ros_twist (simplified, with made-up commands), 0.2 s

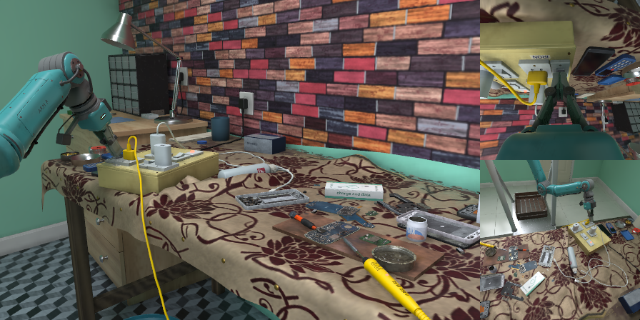R 862 403 89, 53 15 -84, -28 96 -1, 0. Camera 385 -571 303, 66 71 -23, 73 -68 -2

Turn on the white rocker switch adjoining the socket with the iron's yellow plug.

twist: {linear: {x: -0.002, y: 0.000, z: -0.010}, angular: {x: 0.00, y: 0.00, z: 0.00}}
gripper: {position: 0.000}
